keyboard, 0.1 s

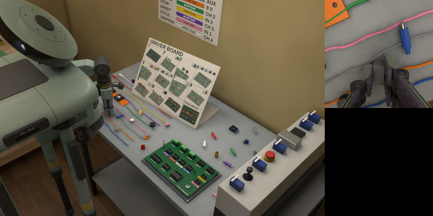R -261 968 1164, 0 100 0, 29 0 -96, 14. Base. Camera 995, 0 63 77, 100 0 0

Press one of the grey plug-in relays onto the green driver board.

> x8
